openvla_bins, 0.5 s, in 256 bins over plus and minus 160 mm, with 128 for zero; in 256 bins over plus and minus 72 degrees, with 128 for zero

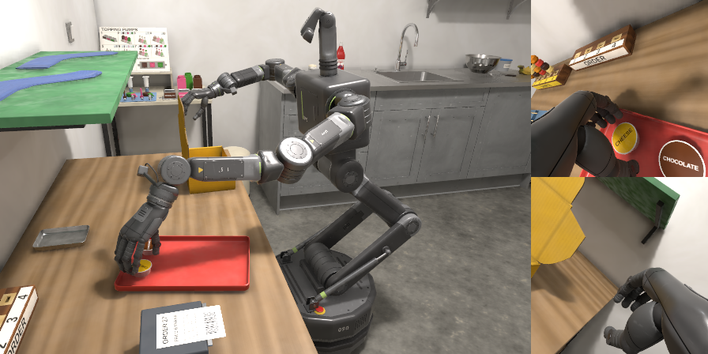R -316 -262 1613, -45 89 6, -67 -28 -69, 36, tips 15 21 124, 21 72 125, 4 73 125, -13 73 121, -28 75 109. L -292 189 900, -2 91 42, 63 -31 71, 64, tips 15 -7 124, 21 -86 125, 4 -87 126, -12 -87 122, -28 -89 109. Base. Camera 595, 2 -91 -42

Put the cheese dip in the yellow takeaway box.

128 128 128 128 128 128 97 128 128 128 128 128 128 128 128 128 128 128 128 128 128 128 128 136 132 128 128 128 165 128 126 128 128 130 128 128 130 128 128 130 128 128 131 128 128 128 128
